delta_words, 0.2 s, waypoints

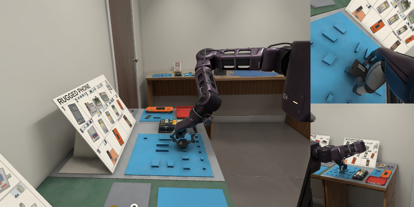R 94 393 640, 0 100 0, -98 0 19, 21, tips 13 16 91, 14 61 91, 5 37 56, -8 34 50, -18 34 45. Base. Camera 411, -1 32 95, 100 4 0

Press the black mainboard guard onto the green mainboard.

R left 7 up 21 away 25 ccw 1 close 15t500503500i500495499m500500500r500501499l500500500 B500500500
